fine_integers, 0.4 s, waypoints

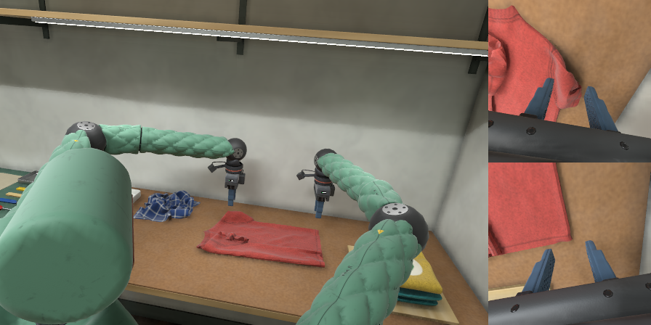R 1018 -55 90, 0 0 -100, 92 40 0, 45. L 892 257 91, 0 0 -100, 91 41 0, 45. Base. Camera -99 -339 680, 82 46 -35, 51 -86 7
101776,-5496,8992,-17271,-26235,45,4527,89196,25667,9089,-17053,-26372,39,4501,0,0,0

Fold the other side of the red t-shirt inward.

100922,-5574,6897,-17267,-26236,48,4027,90281,24972,7479,-17856,-25843,54,4501,-1,-4,-2
